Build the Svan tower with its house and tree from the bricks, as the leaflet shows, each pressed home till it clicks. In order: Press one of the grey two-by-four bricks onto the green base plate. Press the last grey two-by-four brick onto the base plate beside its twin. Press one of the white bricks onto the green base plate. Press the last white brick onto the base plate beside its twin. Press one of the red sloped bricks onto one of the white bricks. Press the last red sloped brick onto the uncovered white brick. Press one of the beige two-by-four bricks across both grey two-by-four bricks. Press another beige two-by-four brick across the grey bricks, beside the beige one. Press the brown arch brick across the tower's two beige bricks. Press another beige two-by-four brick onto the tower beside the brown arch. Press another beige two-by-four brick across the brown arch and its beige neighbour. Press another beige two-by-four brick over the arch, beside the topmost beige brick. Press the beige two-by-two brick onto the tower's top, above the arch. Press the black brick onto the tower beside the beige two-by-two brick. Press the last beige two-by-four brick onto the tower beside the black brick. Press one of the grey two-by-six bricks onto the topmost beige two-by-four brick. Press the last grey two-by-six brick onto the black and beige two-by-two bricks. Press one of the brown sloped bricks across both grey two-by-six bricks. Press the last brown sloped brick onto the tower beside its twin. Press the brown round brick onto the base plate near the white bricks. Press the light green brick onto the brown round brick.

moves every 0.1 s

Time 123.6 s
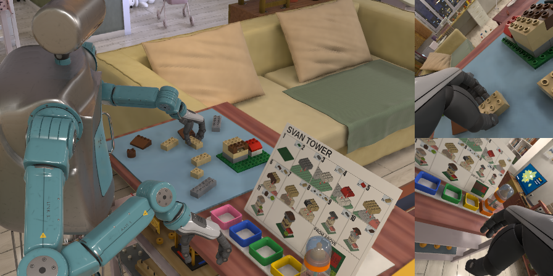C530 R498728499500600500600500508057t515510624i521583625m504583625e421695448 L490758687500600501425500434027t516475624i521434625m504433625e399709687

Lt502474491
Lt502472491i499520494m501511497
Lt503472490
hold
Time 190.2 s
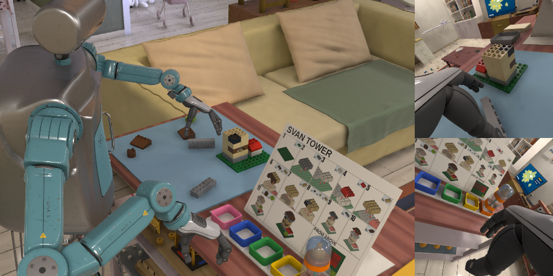C530 R498728499500600500600500508057t515510624i521583625m504583625e421695448 L497747682504594466400501490096t515512623i521395624m504394625e400691700

L501499494519500502500
L501500494519500503500
L501501494519500503500
L501501494519500502500
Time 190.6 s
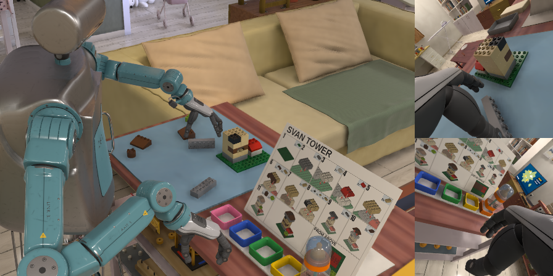C530 R498728499500600500600500508057t515510624i521583625m504583625e421695448 L497748680501600493400500491096t515512623i521395624m504394625e402691700

L501500495519500502500
L501501495519500502500
L501501494519500502500
L501501494519500502500
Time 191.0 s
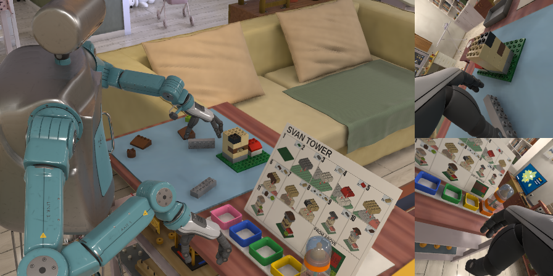C530 R498728499500600500600500508057t515510624i521583625m504583625e421695448 L498748679498598521400500490096t515512623i521395624m504394625e406697697

L501502494519500502500
L501502494519500502500
L501502494519500502500
L501502494519500503500
